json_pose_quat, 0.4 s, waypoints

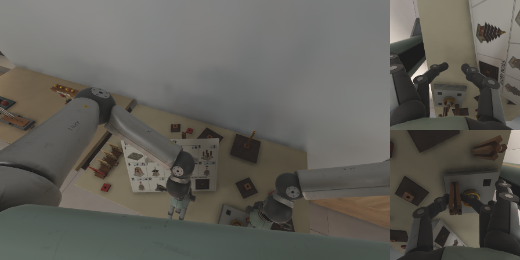R 224 -224 97, -2 2 -100, -96 27 2, 13, tips 0 -16 144, 23 82 144, 0 15 145, -23 78 145. L 263 68 113, 0 0 -100, 97 -25 0, 25, tips 0 22 145, 23 -103 129, 0 -21 147, -23 -102 129. Base. Camera 126 5 848, 57 5 -82, 9 -100 0
{"right": {"position": [0.224, -0.224, 0.097], "rotation": [0.002, 0.605, -0.796, -0.011], "gripper": 0.013, "thumb": [0.000, -0.016, 0.144], "index": [0.023, 0.082, 0.144], "middle": [0.000, 0.015, 0.145], "ring": [-0.023, 0.078, 0.145]}, "left": {"position": [0.263, 0.068, 0.113], "rotation": [0.001, -0.790, -0.613, 0.001], "gripper": 0.025, "thumb": [0.000, 0.022, 0.145], "index": [0.023, -0.103, 0.129], "middle": [0.000, -0.021, 0.147], "ring": [-0.023, -0.102, 0.129]}, "base": [0.000, 0.000, 0.000]}

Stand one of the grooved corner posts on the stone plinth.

{"right": {"position": [0.224, -0.224, 0.093], "gripper": 0.000, "thumb": [0.000, 0.002, 0.136], "middle": [0.000, -0.013, 0.131], "ring": [-0.023, 0.079, 0.145]}, "left": {"position": [0.263, 0.069, 0.113], "gripper": 0.026}}
